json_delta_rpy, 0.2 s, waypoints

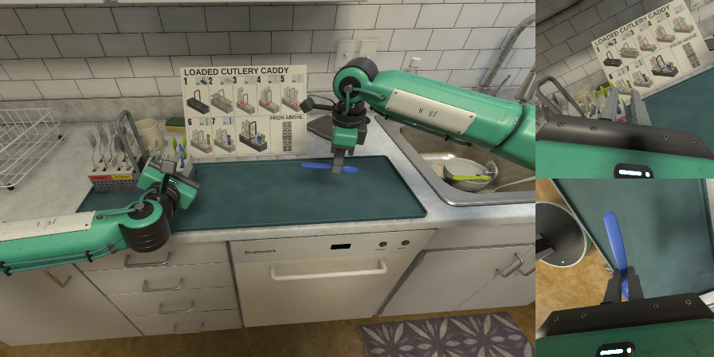R 609 -202 1063, -1 -1 -100, 95 -30 0, 10. L 630 169 1082, 99 -12 -6, -13 -82 -56, 20. Base. Head -3 41. Camera 140 -5 1445, 75 -4 -66, -6 -100 0

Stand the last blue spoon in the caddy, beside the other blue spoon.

{"right": {"position": {"x": 9.2, "y": 61.0, "z": 19.9}, "rotation": {"roll": 0.2, "pitch": -0.5, "yaw": -5.7}, "grip": 0.05}, "left": {"position": {"x": -10.4, "y": -11.9, "z": 4.5}, "rotation": {"roll": 11.5, "pitch": -4.1, "yaw": -5.5}}}
